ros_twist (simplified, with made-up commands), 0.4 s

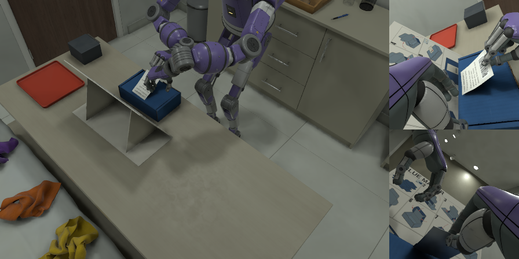R 576 2 133, 85 -1 -53, 53 -1 85, 0, tips 15 41 124, 17 51 125, 7 45 63, -10 42 56. L 635 108 168, -6 -2 -100, -37 93 0, 40, tips 15 -19 124, 21 -75 125, 4 -75 125, -12 -75 122. Base. Camera 1312 852 1121, -49 -41 -77, -66 75 3

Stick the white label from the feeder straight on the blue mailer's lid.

right_twist: {linear: {x: -0.034, y: -0.002, z: -0.072}, angular: {x: 0.01, y: 0.22, z: 0.00}}
right_gripper: {position: 0.000}
right_thumb: {thumb_x: 0.000, thumb_y: 0.000, thumb_z: 0.000}
right_index: {index_x: 0.000, index_y: 0.000, index_z: 0.000}
right_middle: {middle_x: 0.000, middle_y: 0.000, middle_z: 0.000}
right_ring: {ring_x: 0.000, ring_y: 0.000, ring_z: 0.000}
left_twist: {linear: {x: 0.000, y: 0.000, z: 0.000}, angular: {x: 0.00, y: 0.00, z: 0.00}}
left_gripper: {position: 0.040}
left_thumb: {thumb_x: 0.000, thumb_y: 0.000, thumb_z: 0.000}
left_index: {index_x: 0.000, index_y: 0.000, index_z: 0.000}
left_middle: {middle_x: 0.000, middle_y: 0.000, middle_z: 0.000}
left_ring: {ring_x: 0.000, ring_y: 0.000, ring_z: 0.000}
cmd_vel: {linear: {x: 0.000, y: 0.000}, angular: {z: 0.000}}
